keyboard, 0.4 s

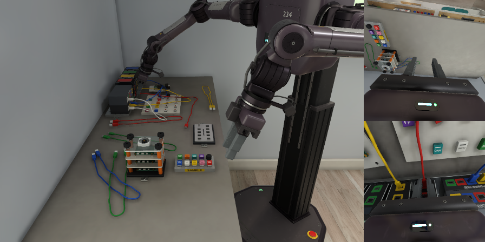R -258 591 1475, -38 92 2, -4 0 -100, 11. L 106 391 584, -38 93 0, 0 -1 -100, 40. Base. Camera 640, -1 47 88, 100 3 0

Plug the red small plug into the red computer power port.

R> z15
